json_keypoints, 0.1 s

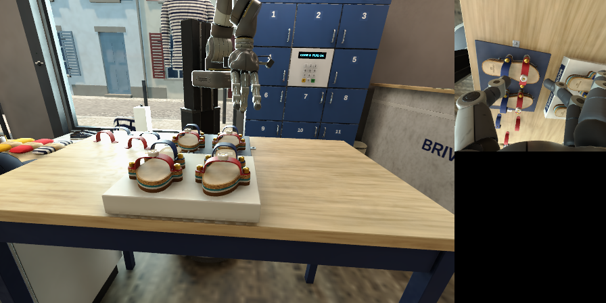R 456 -267 176, 4 -4 -100, 75 -66 6, 66, tips 0 -52 176, 30 123 159, 0 37 177, -30 123 159. Base. Camera 932 -823 284, -65 67 -36, 71 70 3
{"arm": {"points": [451.3, -261.8, 295.8, 424.1, -238.5, 173.5, 488.4, -295.1, 178.5], "thumb": [0.0, -51.8, 176.2], "index": [30.3, 122.8, 158.8], "middle": [0.0, 37.3, 176.9], "ring": [-30.3, 122.5, 159.0]}, "base": [0.0, 0.0, 0.000]}

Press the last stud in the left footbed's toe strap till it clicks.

{"arm": {"points": [456.8, -266.5, 284.5, 428.0, -239.5, 160.7, 501.0, -307.2, 169.2], "thumb": [0.0, -53.2, 176.1], "index": [30.3, 125.4, 156.9], "middle": [0.0, 51.0, 178.0], "ring": [-30.3, 124.5, 156.2]}}
